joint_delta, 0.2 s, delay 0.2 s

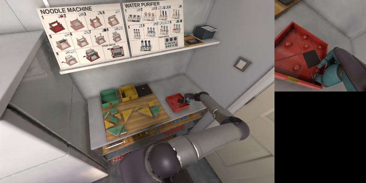R joints 91 89 61 63 -52 33 -39, 438 -521 873, -2 -1 -100, 99 -16 -1, 7, tips 15 30 124, 15 61 126, 7 44 69, -10 41 61, -22 40 55. Torso joints 812. Base. Camera 16 123 1697, 63 -23 -74, -34 -94 0

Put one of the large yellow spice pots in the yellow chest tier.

R515449524532496532534504t500498500i500505500m499499505r500499504l501499504 B500500500
